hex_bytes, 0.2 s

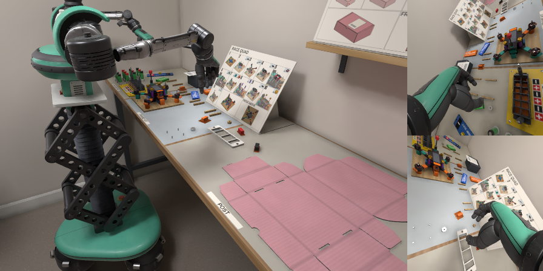R -3 308 963, 0 100 1, 20 -1 98, 45, tips 15 17 124, 24 76 125, 6 76 125, -10 40 66, -22 39 60. L -329 308 1582, 1 100 0, -92 1 39, 21, tips 15 -22 125, 15 -72 125, 6 -44 75, -10 -40 66, -21 -39 60. Base. Camera 494, 0 47 88, 100 1 0

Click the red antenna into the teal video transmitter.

78878C8048017F182F88C800800800800800800800800800800800800800800800800800800800800800C8A800800800800800800800800800800800800800800800800800800
